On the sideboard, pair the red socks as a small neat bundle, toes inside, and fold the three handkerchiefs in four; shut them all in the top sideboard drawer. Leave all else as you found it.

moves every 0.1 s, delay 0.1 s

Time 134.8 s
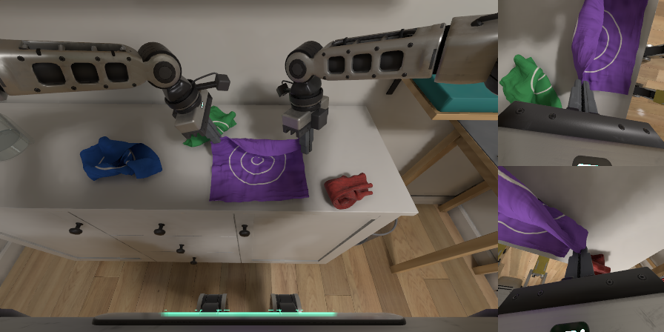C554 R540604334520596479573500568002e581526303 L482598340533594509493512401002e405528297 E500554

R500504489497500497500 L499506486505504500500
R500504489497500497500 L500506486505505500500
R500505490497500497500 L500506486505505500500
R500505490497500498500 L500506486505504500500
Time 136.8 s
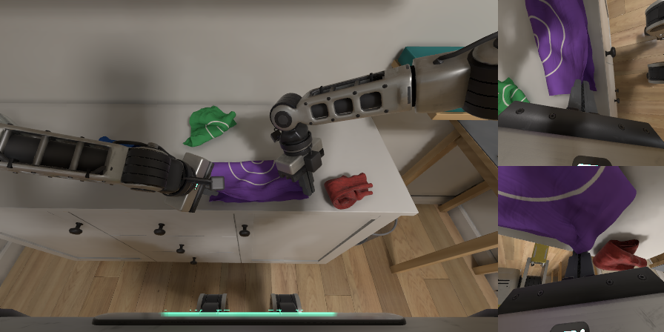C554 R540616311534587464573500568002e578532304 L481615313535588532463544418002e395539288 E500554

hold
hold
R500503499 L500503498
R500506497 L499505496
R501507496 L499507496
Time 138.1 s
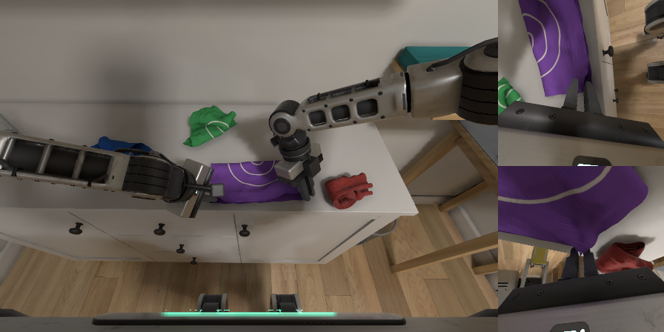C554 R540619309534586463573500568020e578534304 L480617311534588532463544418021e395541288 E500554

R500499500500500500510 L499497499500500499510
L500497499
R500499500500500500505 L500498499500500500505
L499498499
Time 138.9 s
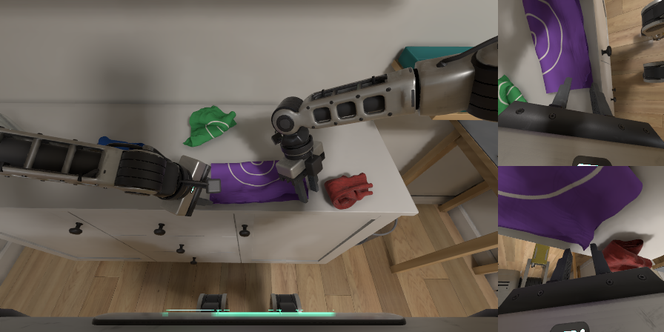C554 R540616309532588466574500568038e580533303 L479614310534589530465541416038e394538287 E500554

R499479502505504505500 L493486501491493501500
R499480502506504505500 L492485501491494501500
R499482502506504505500 L493486500492494501500
R500488501e508489496 L496491500495496501500
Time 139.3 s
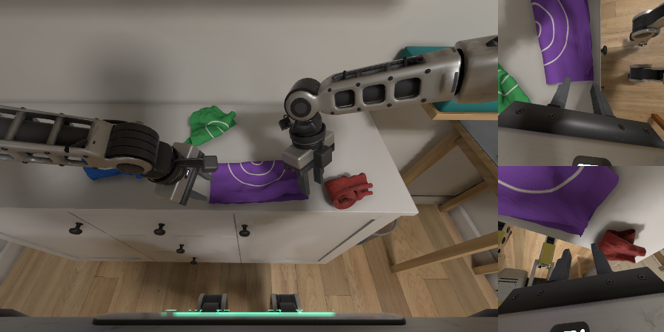C554 R540607310523593472578500563038e587527301 L476607311530593521473529408038e393533287 E500554

R500495501501501501503
hold
R500501500
hold
hold
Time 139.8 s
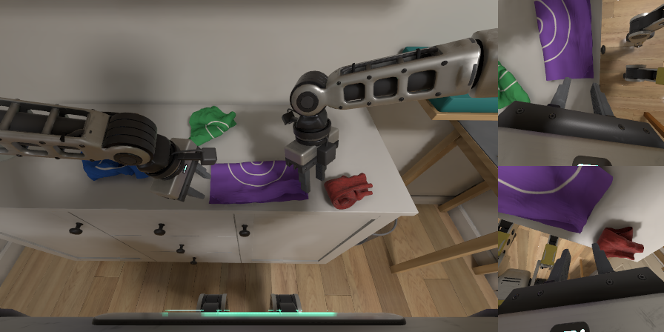C554 R540605311521594474579500562041e589524300 L475606311528594519475526407038e393531286 E500554

hold
R503497501501499501500 L505499502498494500503
R507494503503497503500 L509499504496487500500
R509493504504497504500 L511498504495484501500e515500514
R508494503504497504500 L511498504495484501500e516499514
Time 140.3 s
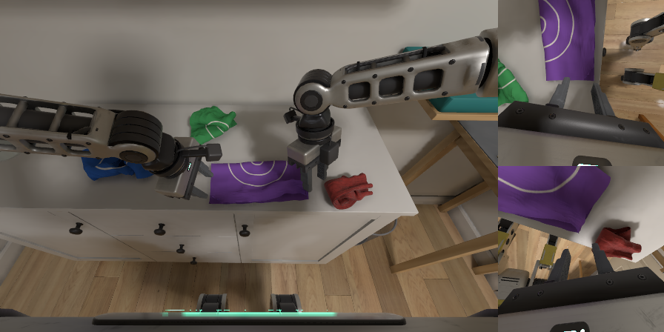C554 R541604311520595476577500563041e592523298 L477606311527595518484523404041e395531289 E500554

R508494503504497504500 L511497505495484500500e514499512
R508493504505497504500 L511498505495484500500
R508493504505497504500 L511498504496485501500
R508494503504497504500 L511498504495485501500
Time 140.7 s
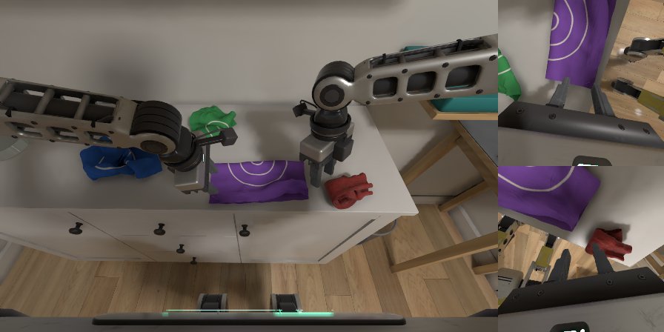C554 R545601313515597483575500567041e598521294 L482605313522596517507516402041e401531294 E500554

R508494503504497504500 L511498504495485501500
R508493504504497504500 L511498504495484500503
R508493504504497504500 L511497504496484500500
R508494504504498504500 L511498504495485501500
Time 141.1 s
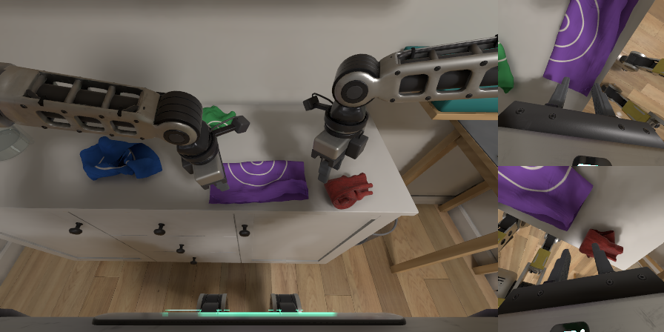C554 R548598314509599490571500570041e604520289 L487604315517597515529509405044e408532298 E500554

R508494503504498504500 L511498504495485501500
R508493503504497504500 L511498504495485501500
R508493504504497504500 L511498504495484500500
R508494504504497504500 L511498504496484500500
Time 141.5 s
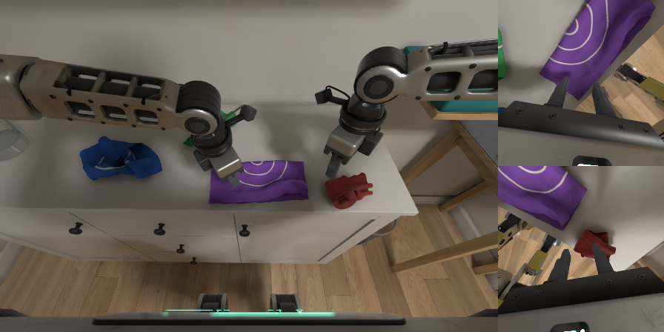C554 R552595315504600496569500573041e610519284 L491603316513599511550503414044e414533302 E500554

R507496503503497503500 L509501503497485501500e515499506
R505498502502497503500 L509503503497485501500
R504499503502497503500 L508505503498484501500
R505499503502497502500 L508505502498484501500
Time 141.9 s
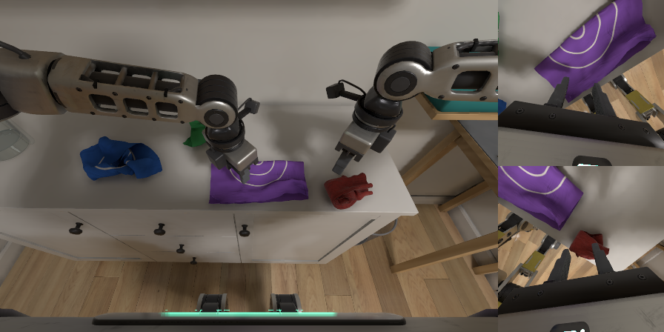C554 R555594317498600501565500576041e614520279 L496603318509599508569499427044e420533304 E500554

R505498503502497502500 L508505502498485501500
R504498503502497502500 L508505502498485501500
R504499503501497502500 L508505503498484501500
R504499503501497503500 L508505503498484501500
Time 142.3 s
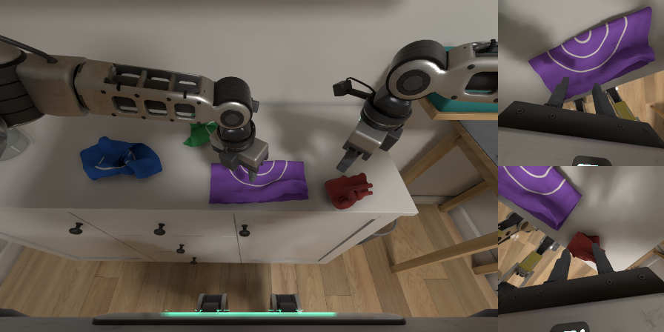C554 R557593318495600504562500579041e617520276 L499605319506600507584499446044e426536305 E500554

R505499503502498503500 L508505502498485501500
R505498502502498502500 L508505502498485501500
R504498502502497502500 L508505503498484501500
R504499503502497502500 L508505503498484501500
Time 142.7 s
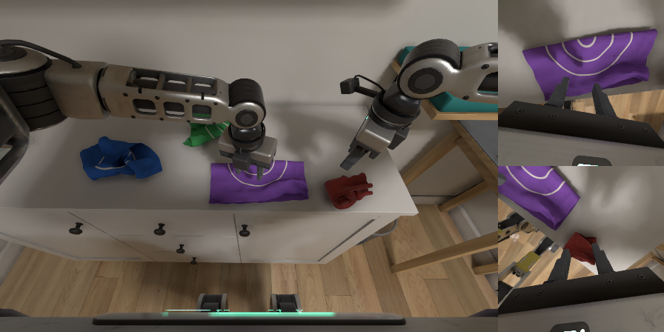C554 R559592319491599506559500581041e619521273 L502608320503600505594499467044e431538306 E500554

R505499503502497502500 L509505502498485500500e513502502
R505499503501497502500 L508505502498485500500
R504498503501497503500 L508505502498484501500
R504499503502497503500 L507505502498485501500
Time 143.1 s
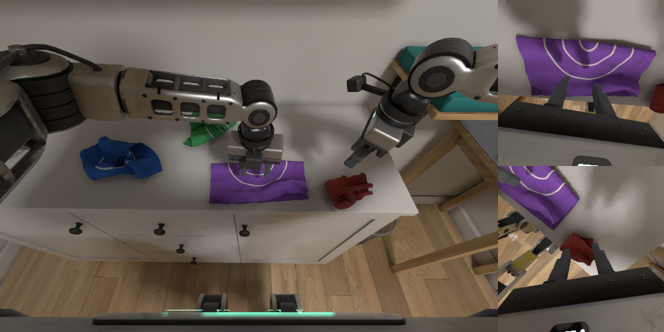C554 R560592321488599508555500584041e621521270 L506610321501600502599499489044e436539307 E500554

L505503502499491501500
L502501501
hold
hold
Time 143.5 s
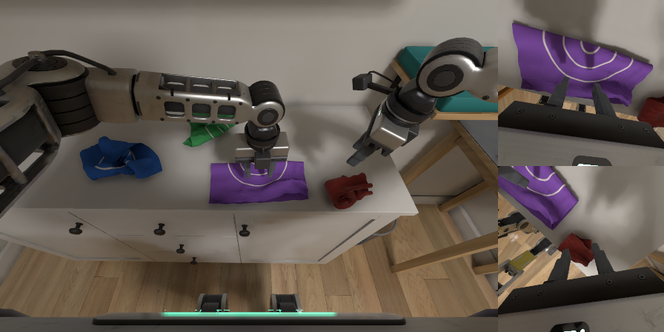C554 R562591321485598509553500585041e622522268 L508611322500600500600500504044e439541307 E500554

L500505499
L500510499
L500513498
L500513498
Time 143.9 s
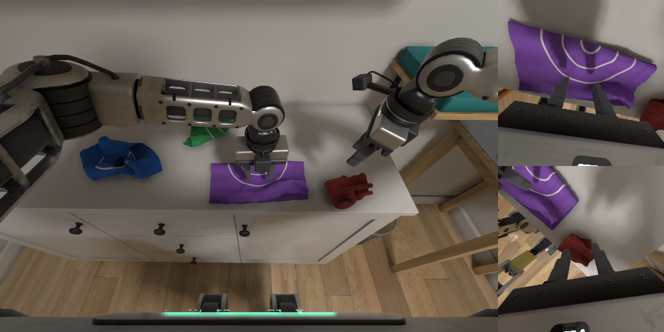C554 R562592321485598509553500585041e622522268 L508614321500600500600500504044e440542307 E500554

L499512499
L499512499
L500509499
L501506500
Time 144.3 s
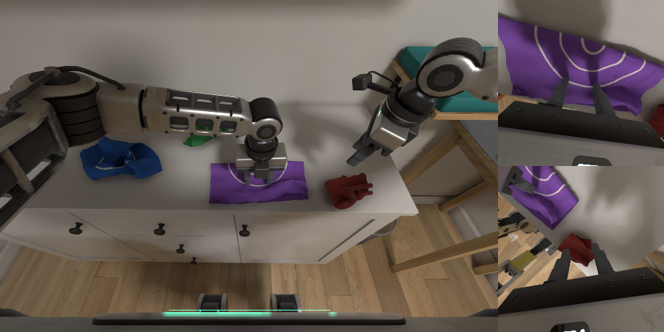C554 R561592321485598509553500585041e622522268 L508619320500600500600500504044e440545306 E500554

L500505500
L500505500
hold
hold
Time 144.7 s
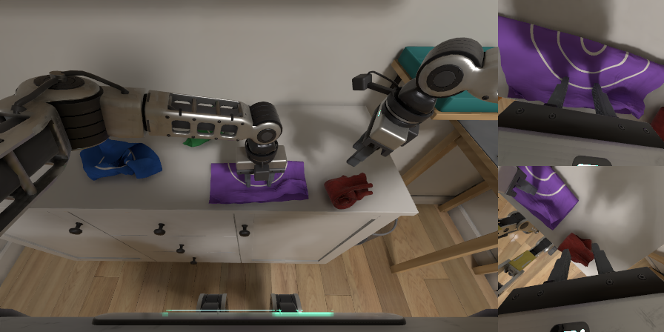C554 R562591321485598509553500585041e622522268 L508621321500600500600500504044e440547306 E500554

R500500500
L499502500500500500492
hold
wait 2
L500502500500500500493
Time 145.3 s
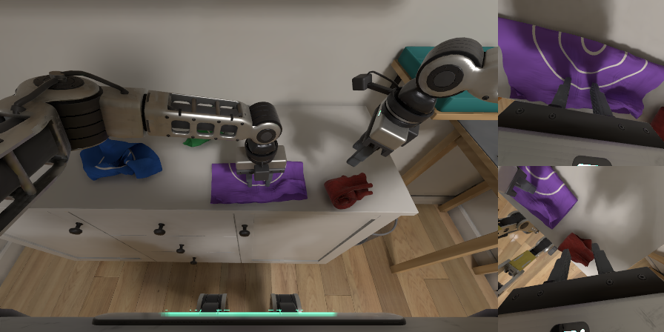C554 R561591321485598509553500585041e622522268 L508621321500600500600500504037e440547306 E500554

hold
hold
hold
L500502500499500500492
hold
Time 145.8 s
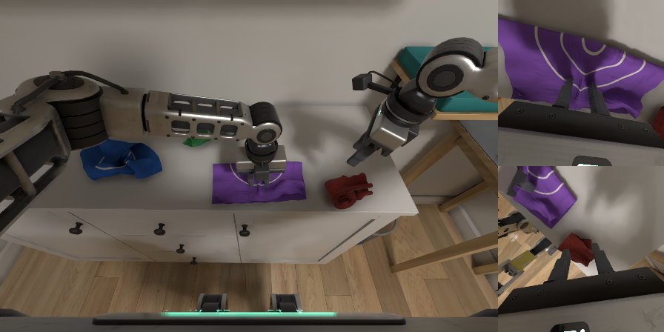C554 R561591321485598509553500585041e622522268 L508621321500600500600500504030e440547306 E500554

hold
hold
L499502500500500500492
hold
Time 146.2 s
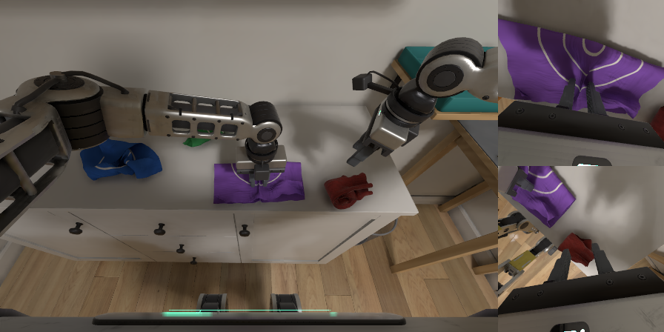C554 R561591321485598509553500585041e622522268 L508621321500600500600500504014e440547306 E500554

hold
hold
L500501500500500500494
hold
hold
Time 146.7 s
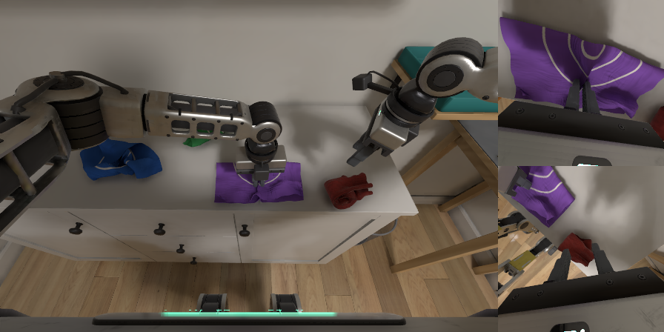C554 R561591321485598509553500585041e622522268 L508621321500600500600500504007e440547306 E500554

hold
L499501500500500500495
hold
hold
hold
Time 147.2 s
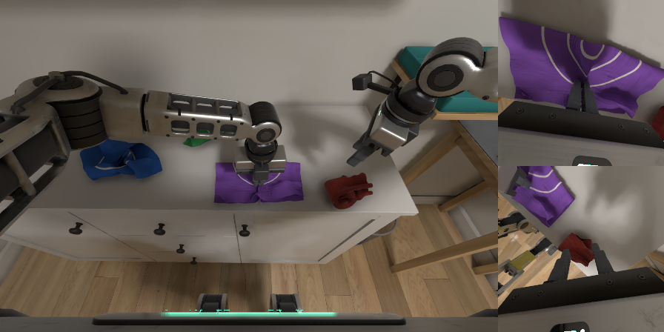C554 R561591321485598509553500585041e622522268 L508621321500600500600500504004e440547306 E500554

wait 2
L500496500
L500490500
L500486500
L499486500
L500486500e498489502
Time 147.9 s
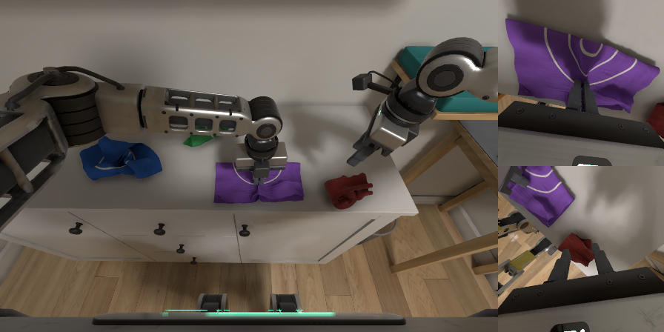C554 R561591321485598509553500585041e622522268 L508617320500600500600500504004e439545306 E500554

L500487500
L501492500
hold
L500500500
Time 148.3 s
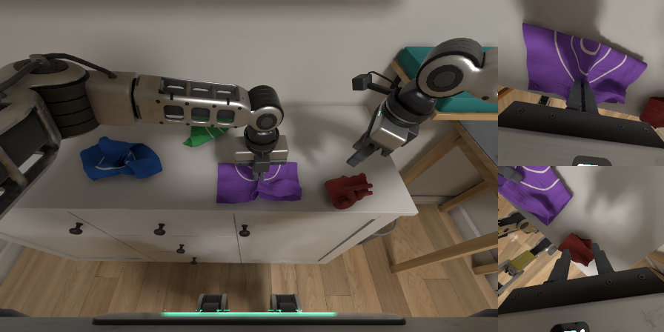C554 R561592321485598509553500585041e622522268 L508612321500600500600500504004e439542307 E500554

hold
L500499500
L500493500
L500486500
L500483500
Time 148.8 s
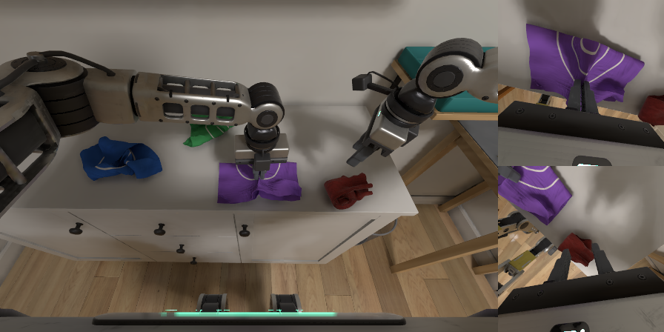C554 R561592321485598509553500585041e622522268 L508610320500600500600500504004e439541307 E500554

L500482500
L500482500
L500483500
L500483500
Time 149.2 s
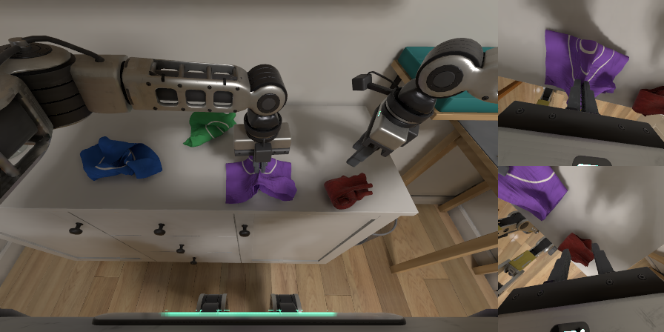C554 R561592321485598509553500585041e622522268 L508603320500600500600500504004e438538307 E500554

L500483500
L500483500
L499483500
L500482500
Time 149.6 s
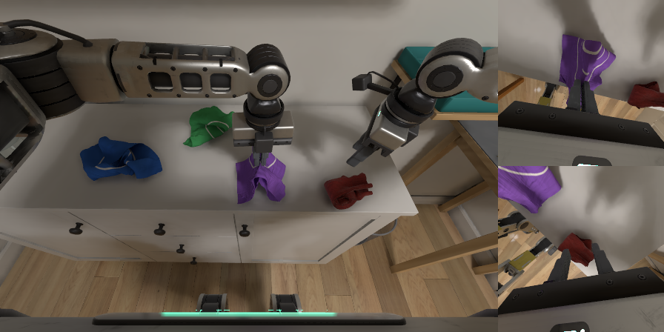C554 R561592321485598509553500585041e622522268 L508595320500600500600500504004e437534308 E500554

L500484500e501487501
L500490500e502490501
Re499497501 Le499498500
hold
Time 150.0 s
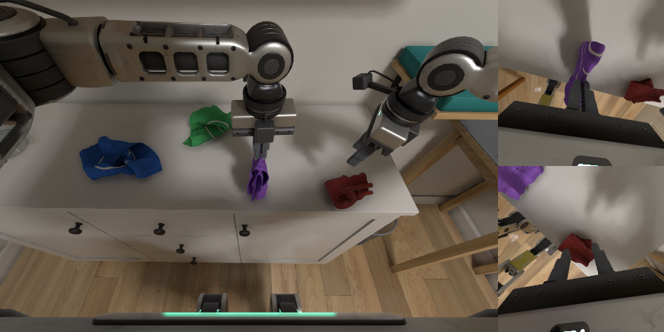C554 R561591321485598509553500585041e622522268 L508589321500600500600500504004e437529308 E500554

hold
hold
hold
hold
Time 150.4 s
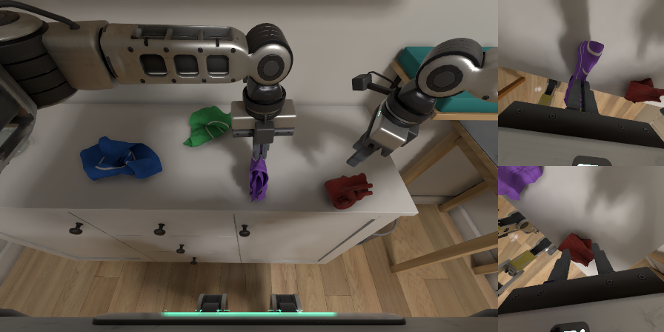C554 R561592321485598509553500585041e622521268 L508590320500600500600500504004e437530308 E500554

hold
hold
hold
hold
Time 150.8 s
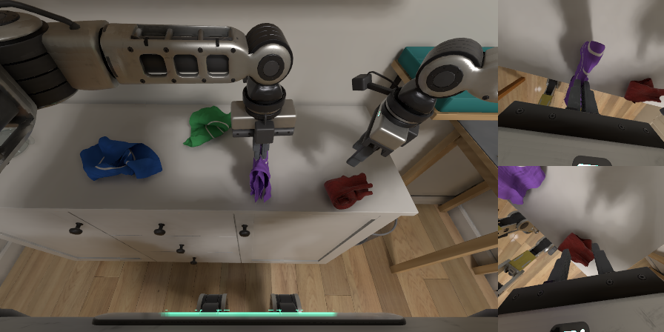C554 R561592321485598509553500585041e622521268 L508590320500600500600500504004e437530308 E500554

hold
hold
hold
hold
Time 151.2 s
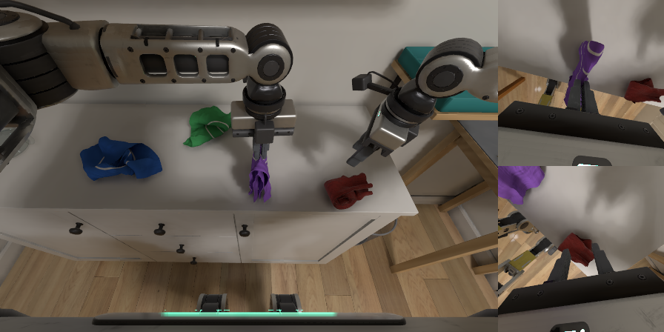C554 R561592321485598509553500585041e622521268 L508590321500600500600500504004e437530308 E500554

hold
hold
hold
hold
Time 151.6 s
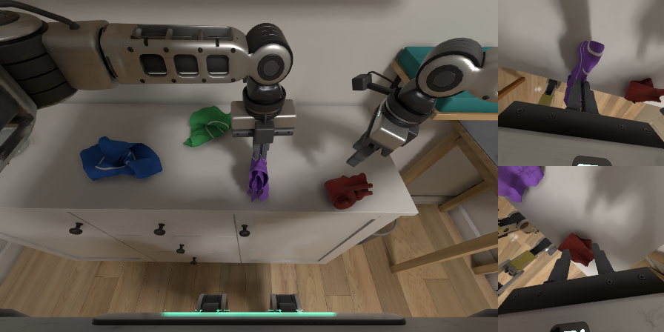C554 R561592321485598509553500585041e622521268 L508590321500600500600500504004e437530308 E500554

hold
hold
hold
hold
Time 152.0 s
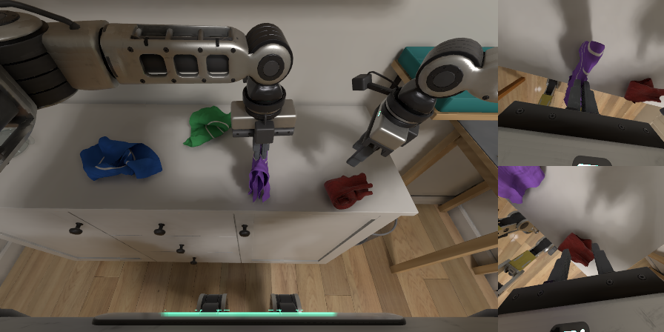C554 R561592321485598509553500585041e622521268 L508590321500600500600500504004e437530308 E500554

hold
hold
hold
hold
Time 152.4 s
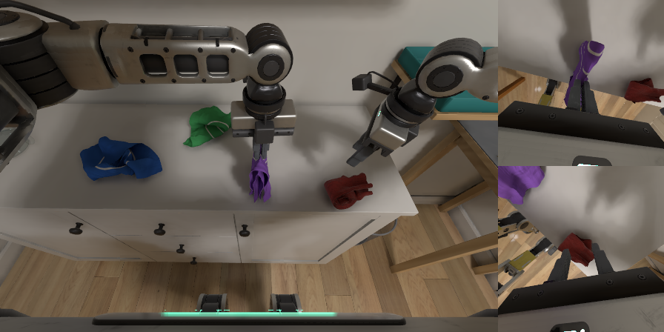C554 R561592321485598509553500585041e622521268 L508590321500600500600500504004e437530308 E500554

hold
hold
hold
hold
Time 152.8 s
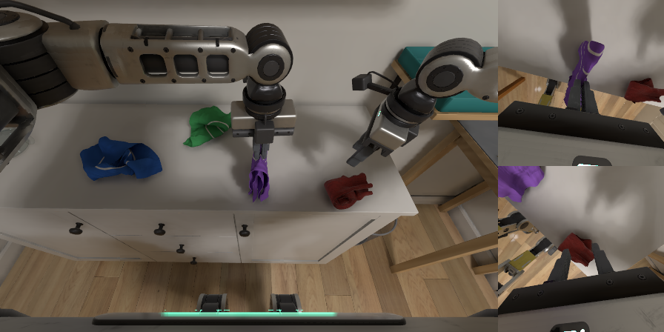C554 R561592321485598509553500585041e622521268 L508590321500600500600500504004e437530308 E500554

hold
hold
R506499500 L504502500
R513498500 L507504500
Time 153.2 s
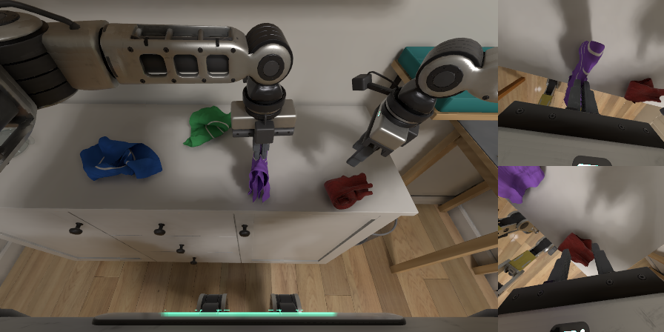C554 R562592321485598509552500585041e622521268 L508590321500600500600500504004e437530308 E500554

R516498500 L508506500
R516498500 L507506501
R516498500 L507506500
R516499499 L508505500
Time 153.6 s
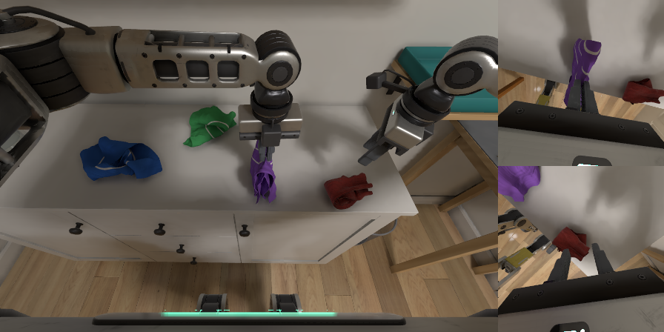C554 R568591321485598510553500585041e624522264 L511592321500600500600500504004e440531308 E500554

R515499499 L510505500500500501500
R515498500 L512506501500500502500
R516498500 L513507501500500503500
R516498500 L514506500500500503500
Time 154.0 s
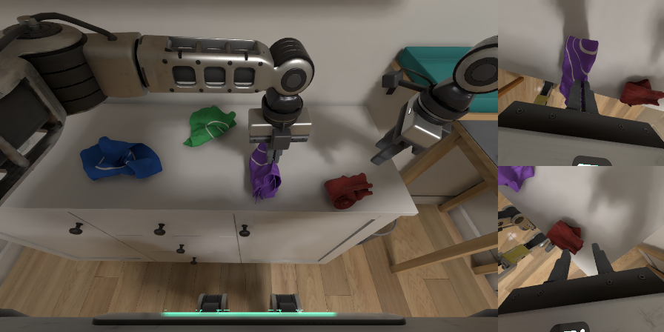C554 R575590321485598509553500585041e626523260 L516595321498600500600502504004e445533308 E500554

R515498500 L514506500500500503500
R515498500 L514506501500500503500
R512499500 L512508501500500503500
R508500500 L511509500500500504500
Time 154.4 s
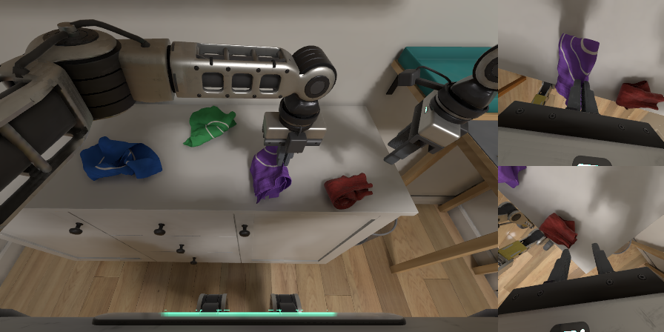C554 R582589321485598509553500585041e627524255 L522597321493600499600507504004e454534308 E500554

R505500499 L510509500500500504500
R505500499 L510509501500500503500
R506500500 L510509501500500503500
R506500500 L510510500500500503500
